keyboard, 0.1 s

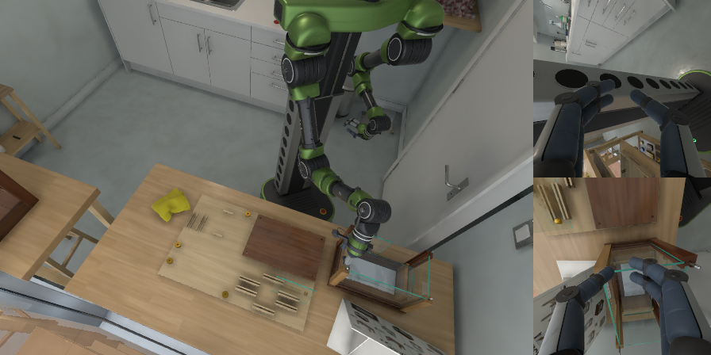R 343 955 320, 1 100 6, 35 -6 93, 20, tips 0 -19 146, 12 18 147, -12 18 147. L 514 1089 1066, -48 51 72, 46 84 -29, 22, tips 0 20 145, 12 -18 146, -12 -19 147. Base. Camera 2038, 5 83 55, 100 -6 0

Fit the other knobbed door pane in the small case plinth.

R> a26 r2 s13 k1
